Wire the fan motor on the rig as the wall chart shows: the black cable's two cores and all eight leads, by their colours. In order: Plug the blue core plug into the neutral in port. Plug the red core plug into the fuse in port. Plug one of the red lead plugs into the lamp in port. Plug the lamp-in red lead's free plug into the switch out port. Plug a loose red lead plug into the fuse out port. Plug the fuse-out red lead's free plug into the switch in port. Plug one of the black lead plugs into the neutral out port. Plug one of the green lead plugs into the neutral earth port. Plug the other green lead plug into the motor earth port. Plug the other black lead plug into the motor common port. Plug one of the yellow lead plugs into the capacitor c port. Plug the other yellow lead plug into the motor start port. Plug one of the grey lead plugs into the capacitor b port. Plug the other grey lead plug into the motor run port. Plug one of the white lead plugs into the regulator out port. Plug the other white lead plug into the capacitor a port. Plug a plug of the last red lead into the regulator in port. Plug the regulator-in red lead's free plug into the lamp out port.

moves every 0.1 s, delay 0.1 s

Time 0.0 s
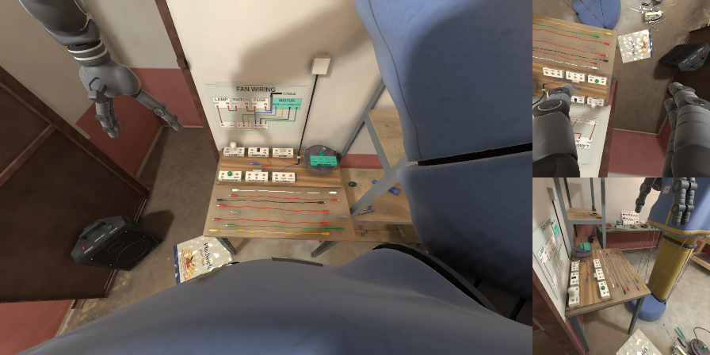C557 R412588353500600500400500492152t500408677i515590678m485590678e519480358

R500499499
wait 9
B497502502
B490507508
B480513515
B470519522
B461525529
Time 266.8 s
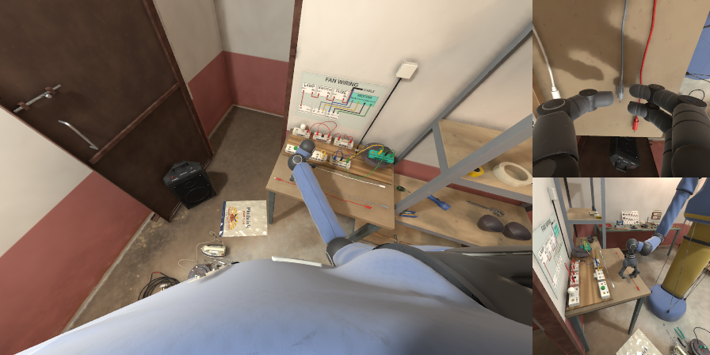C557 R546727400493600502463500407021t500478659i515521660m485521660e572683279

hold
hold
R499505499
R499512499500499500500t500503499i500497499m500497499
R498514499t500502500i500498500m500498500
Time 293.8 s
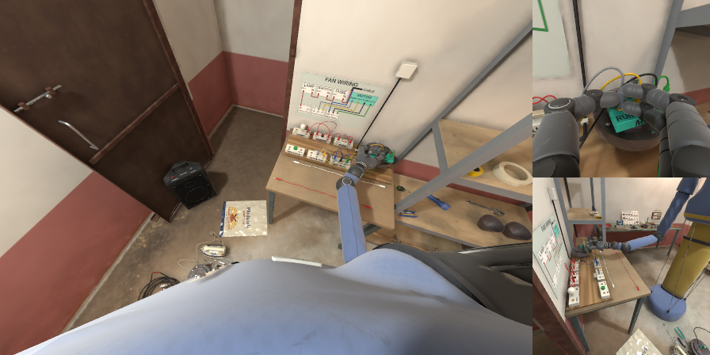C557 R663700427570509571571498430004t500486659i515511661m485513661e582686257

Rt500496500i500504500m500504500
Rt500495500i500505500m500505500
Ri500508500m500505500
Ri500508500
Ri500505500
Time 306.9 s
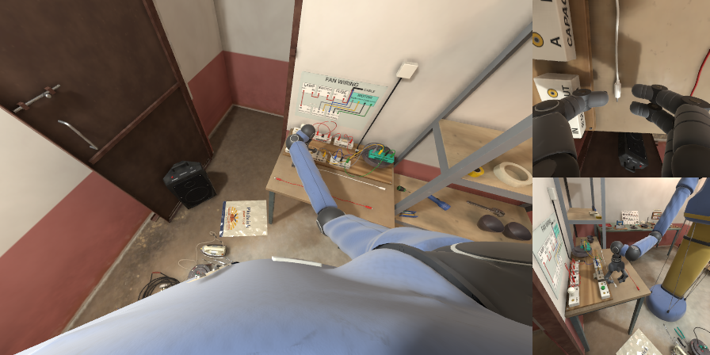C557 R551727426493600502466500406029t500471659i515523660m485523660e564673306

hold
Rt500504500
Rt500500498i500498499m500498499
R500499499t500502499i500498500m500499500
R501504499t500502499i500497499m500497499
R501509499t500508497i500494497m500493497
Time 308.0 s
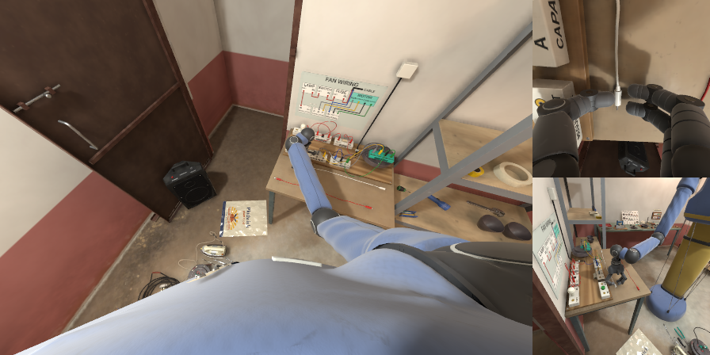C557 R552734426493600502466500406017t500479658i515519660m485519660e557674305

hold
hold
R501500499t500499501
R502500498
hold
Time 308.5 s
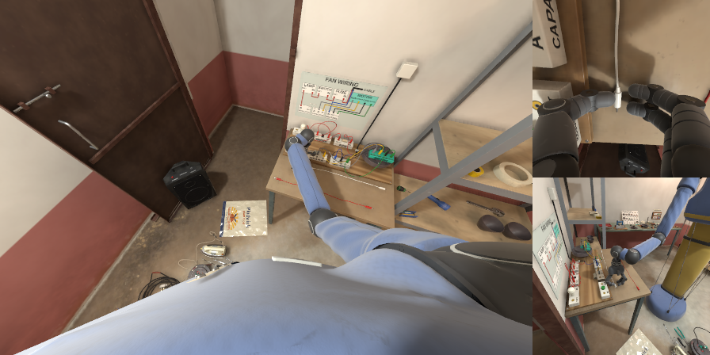C557 R552734426494600503466501406017t500480658i515519660m485519660e556674305

R501499499
hold
Rt500498501
Rt500503501i500496500m500496500
Rt500505500i500495500m500495500
Ri500495500m500495500
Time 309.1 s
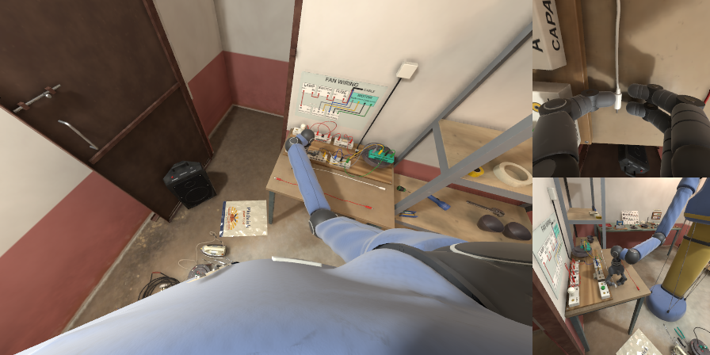C557 R552734426494600503466501406014t500481659i515518660m485518660e557674305

Rt500504500i500495500m500495500
Rt500503500i500495500m500495500
Rt500503500i500495500m500495500
Rt500499500i500495500m500500499
Rt500501499i500500499m500499499
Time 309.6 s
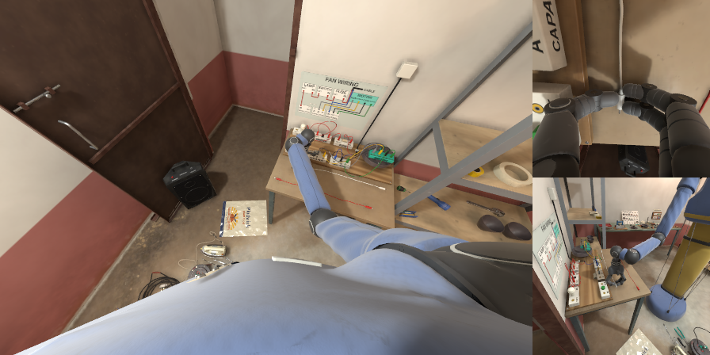C557 R552734426494600503466500406003t500485659i515510660m485512661e557674305

Rt500504497i500499498m500497498
Rt500507496i500497498m500495498
Rt500507496i500496498m500494497
R500496499t500508496i500495498m500493497
R500493499
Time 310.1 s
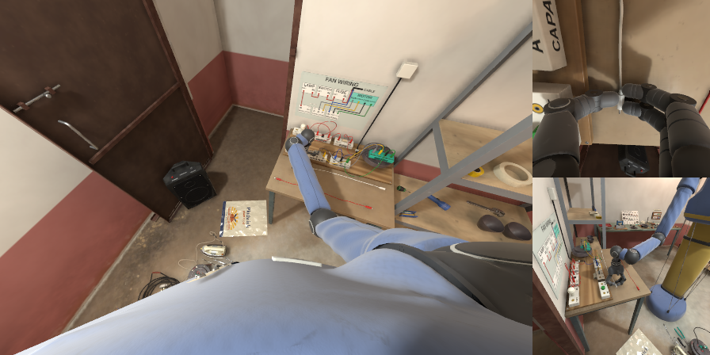C557 R552734426494600502466500406003t500486659i515510660m485512660e557674305

R500490499
R499488499
R499486499
R500486500
R500490499
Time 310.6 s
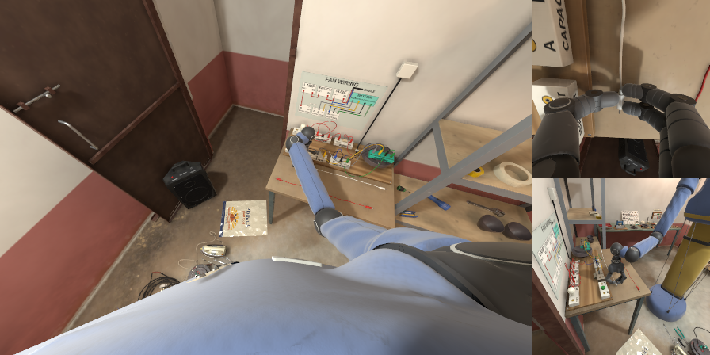C557 R552729426494600503466500406003t500486659i515510660m485512660e563673306

R499495499
hold
hold
R500487499502497499500
R501476498504494498500
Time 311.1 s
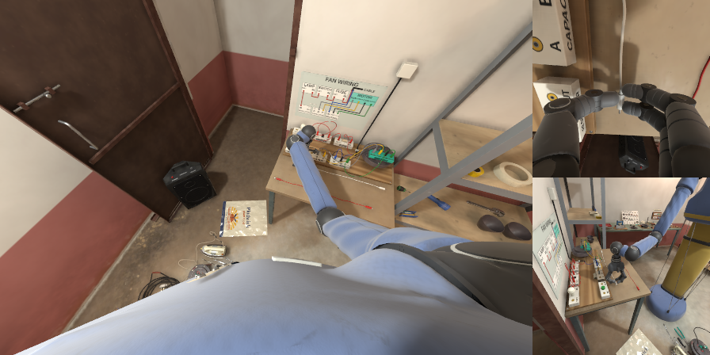C557 R552727426494600503467501406003t500486659i515510660m485512660e565673305

R502473497509486495500
R502475497513479492500
R501478497515476490500
R502481497516476489500
R502484498516477488500
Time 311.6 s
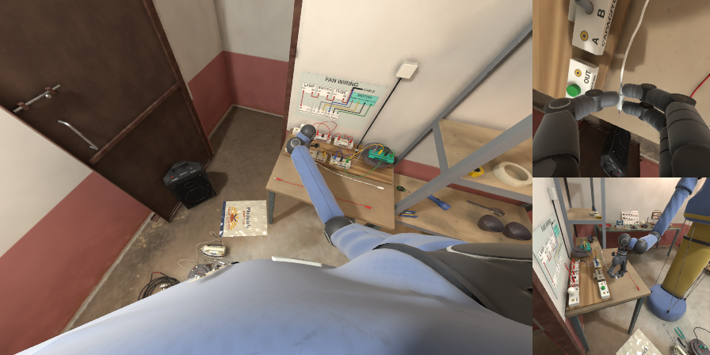C557 R554715425504597525503525403003t500486659i515510660m485512660e570678293

R503486499516477488500
R504489500516477487500
R504492499517478486500m500492496e447516446
R504493500518479484500
R505495501518479484500
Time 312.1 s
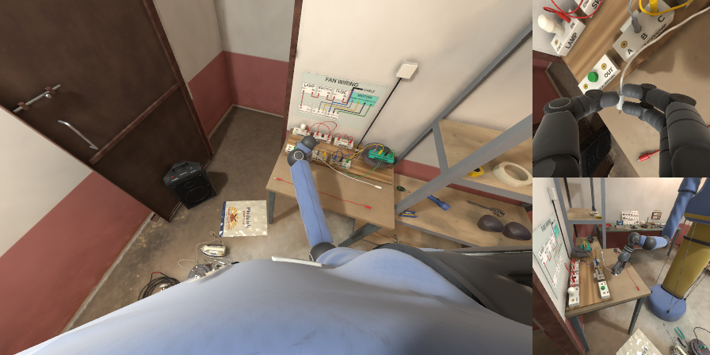C557 R557709426510584553548543423003t500486659i515510660m485512660e551686270

R505498503518480484500e469506451
R504500504519480483500e489505455
R504501506520481483500e509504460
R504502507520482483500
R503504508520482483500
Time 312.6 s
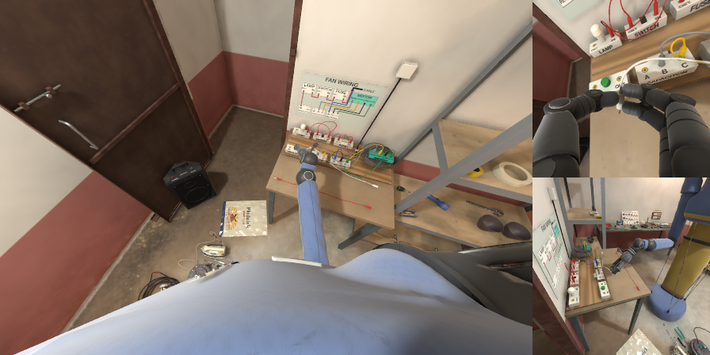C557 R560708430510563577580541456003t500486659i515510660m485512660e546689252

R502505509520483482500
R502506511521484482500
R502507513522485482500
R501507514523486482500
R501508516522488482500e538496511
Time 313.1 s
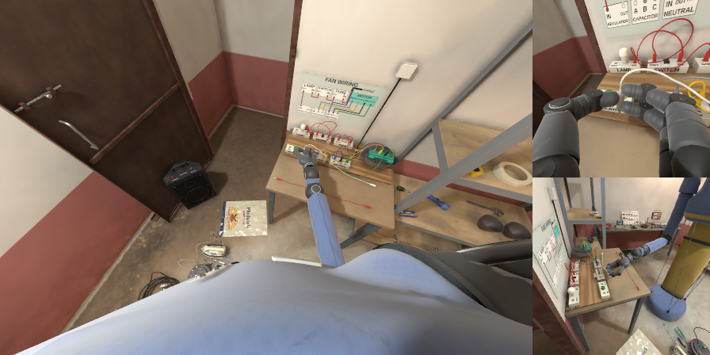C557 R561710438500526597599517495003t500486659i515510660m485512660e568689244

R500508521517492486500
R500507525511495492500
R499504523505497496500
R499503516
R499501507500500500500i500496498m500492495
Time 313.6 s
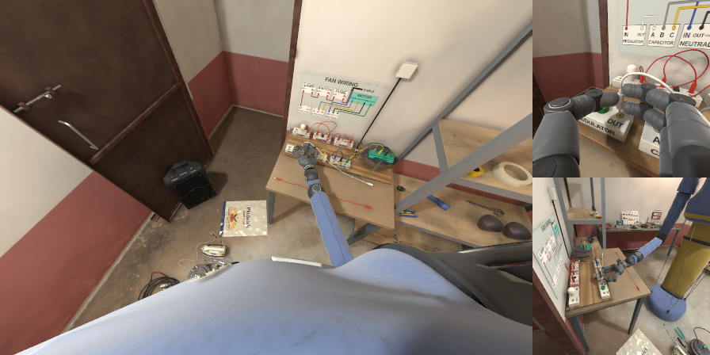C557 R561713449494509599600502506003t500486659i515510660m485512660e575687254

Ri500494497m500492496
R499498499
hold
hold
hold
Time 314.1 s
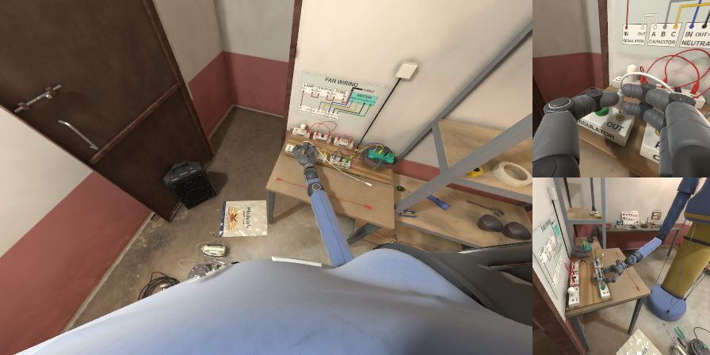C557 R560713450494509599600502505003t500485660i515510660m485512660e575687255

R500501498
R501503497
R500505498
R499504501
R498503502
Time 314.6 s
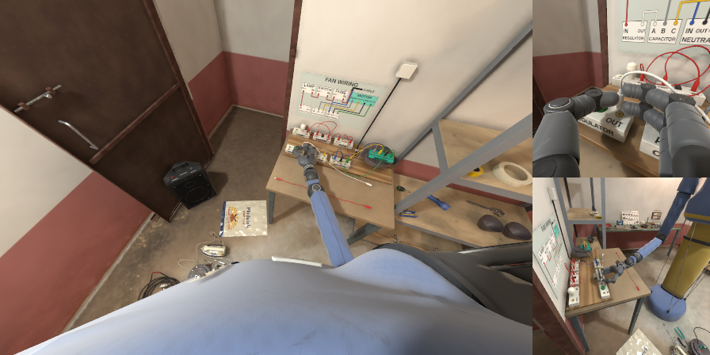C557 R561716450494509599600502505003t500485660i515510660m485512660e574687256

R499502500
R499502499
hold
hold
hold
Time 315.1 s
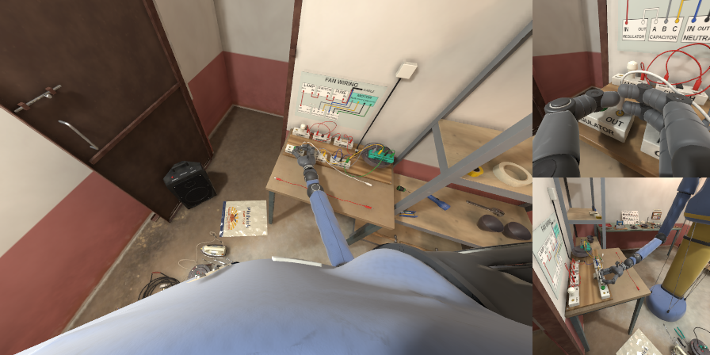C557 R561716450494509599600502505000t500487659i515504657m485513661e574687256

hold
R499503498
R498506498
R498505498
Rm500489494
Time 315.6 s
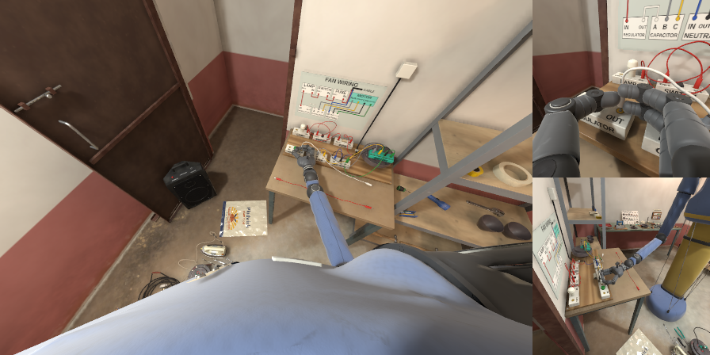C557 R560718450494509599600502505000t500487659i515504657m485514662e574687257

hold
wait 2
Rt500503498m500494497
Rt500500501m500499500
Rt500498500i500502500m500502500
Rt500497500i500503500m500503500
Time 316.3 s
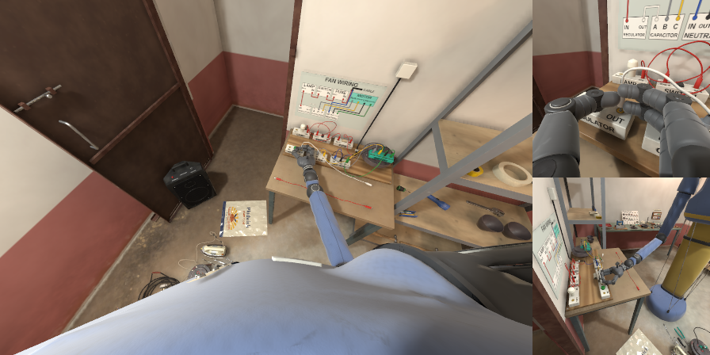C557 R560718450494509599600502505000t500487659i515504657m485514662e574687257

Rt500495500i500505501m500505500
Rt500494500i500512502m500506500
Ri500514503m500503499
Ri500515504
Ri500512504
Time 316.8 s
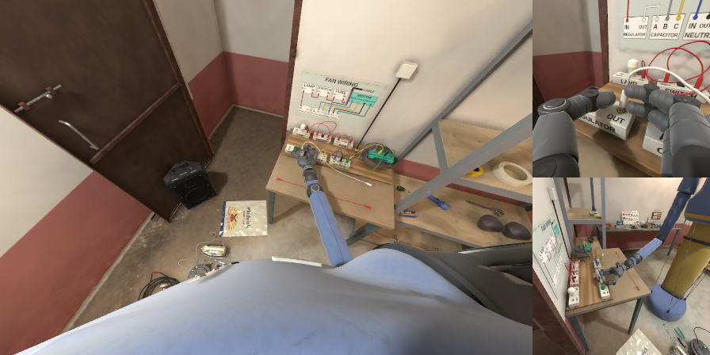C557 R560718450494509599600502505015t500480659i515515658m485519661e574687257

Rm500499499
R499496500i500505502
R499488503i500501501
R499485505i500497500
Ri500494499
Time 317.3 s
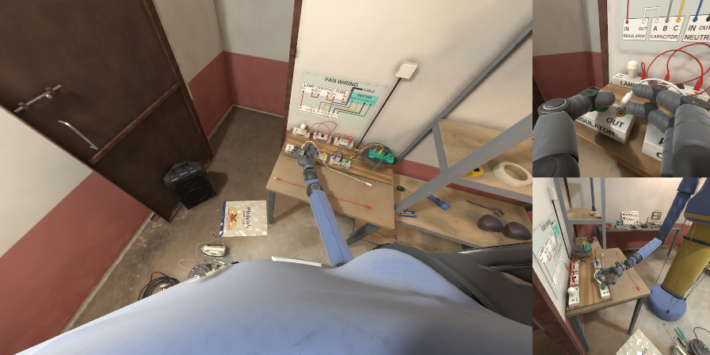C557 R560715451494509599600502505020t500479659i515525662m485519660e574687257

Ri500494499
Ri500496499
hold
hold
hold
R499492501496499503500t500500499i500499499
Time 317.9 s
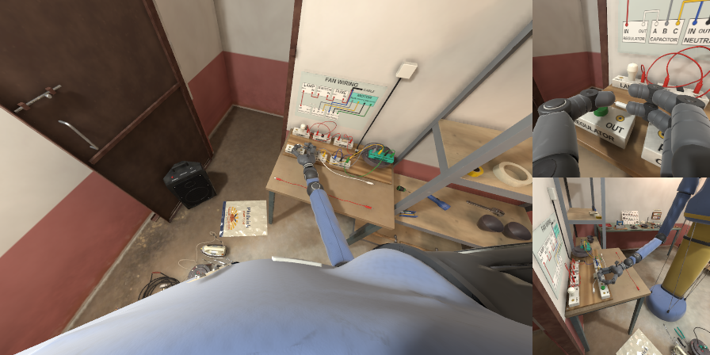C557 R560715452494509599600502505017t500479659i515519661m485519660e574687257

R499486503490497506500t500503498i500497498m500497499e513498506
R498484507483496509500t500500499i500499500m500499500e519496513
R497488510476495511500t500503499i500497499m500497499
R497491513472496510500t500505498i500496498m500496498
R496495515471497508500t500500501i500499500m500499500
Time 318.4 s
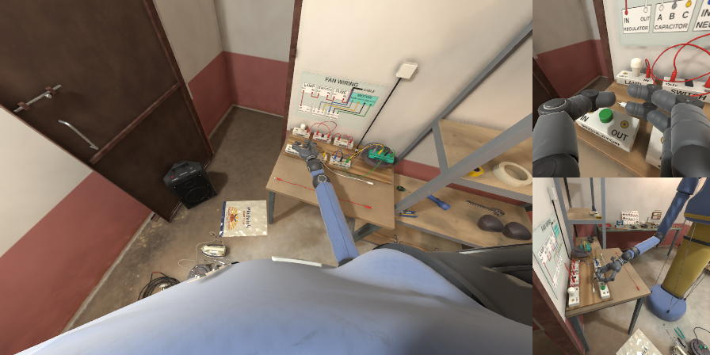C557 R559710455486534593598519508013t500482657i515517659m485517659e580685266

R494499516470499506500t500501500i500498500m500498500
R494503516469501503500t500498502i500502502m500502502
R495506516469502498500
R494509515470503495500m500502501e480474573
R495509511473503493500e481474564
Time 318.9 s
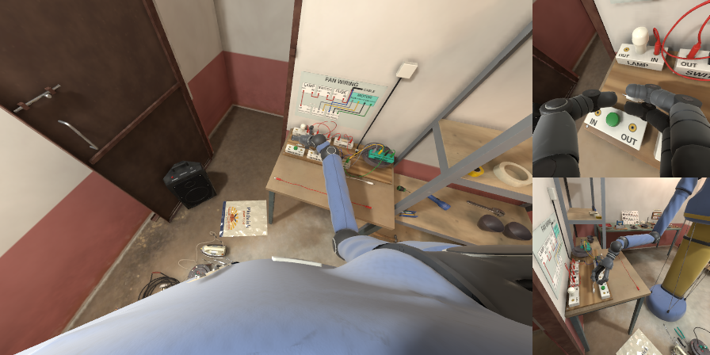C557 R557714462484575564596526494012t500482658i515516660m485516660e575676296

R496509506479503493500e484477551
R497508503486502495500
R497507501492501497500
R499504499
R499500499499500499500
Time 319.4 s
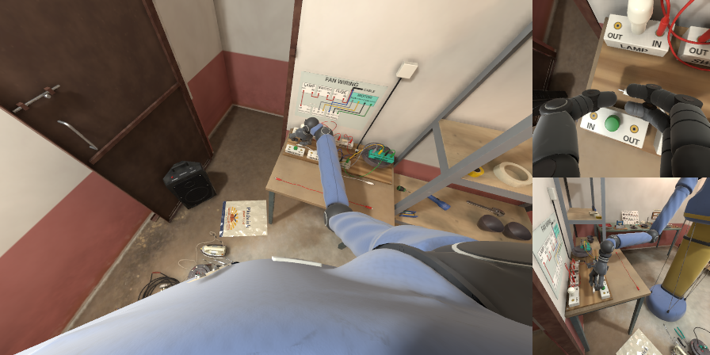C557 R557720464492590542598516485012t500482659i515517660m485517660e571670309

hold
hold
hold
hold
R499506500
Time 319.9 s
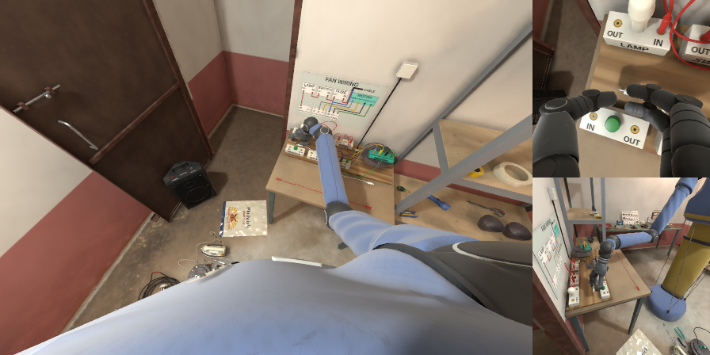C557 R557720465493591542598515484012t500482659i515517660m485517660e571670310

R498514501
R499516501
R499512500
R499508498
R499504499
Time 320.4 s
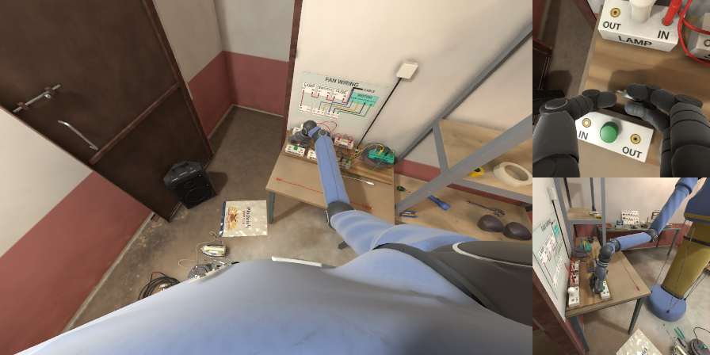C557 R556727465493591541598515484012t500482659i515517660m485517660e573670310

R500501501
R501499504
R502499506
R503498508
R503498509
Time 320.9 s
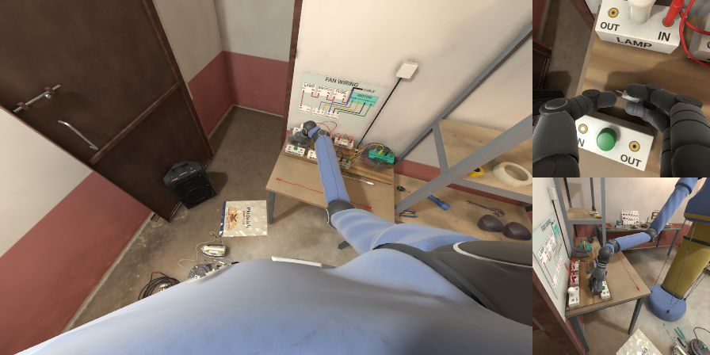C557 R557728468493591541598515485012t500482659i515517660m485517660e573668313

R504498509e506491513
R503498507
R503496506
R500492502
R499486498
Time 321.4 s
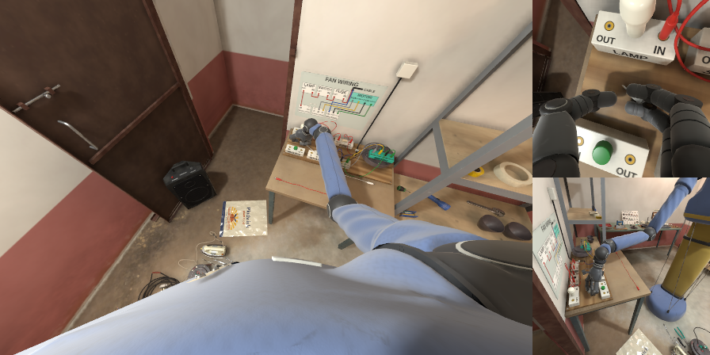C557 R559727472493591541598515485012t500482659i515517660m485517660e574665316

R498479496
R498476496
R498483498
R498493498
R499498499
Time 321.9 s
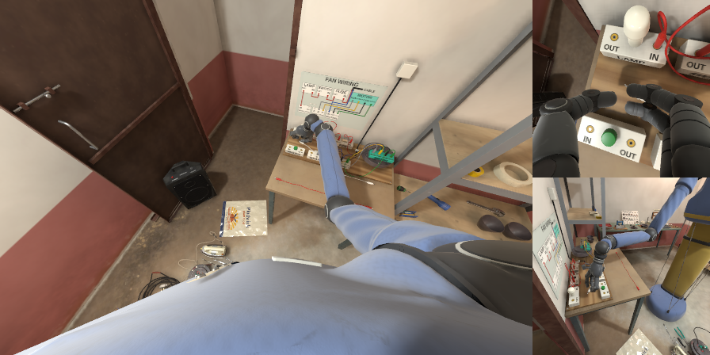C557 R559720471493591542598515485012t500482659i515517660m485517660e572666316

hold
hold
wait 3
R498498499
hold
hold
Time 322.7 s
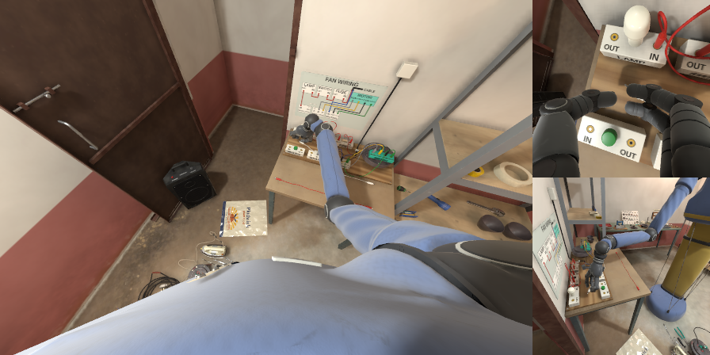C557 R559720471493591542598515485012t500482659i515517660m485517660e572666316

hold
R499493499499506500500t500496500i500504500m500504500
R499489499498514501500
R499489499497523501500
R500492499496529501500
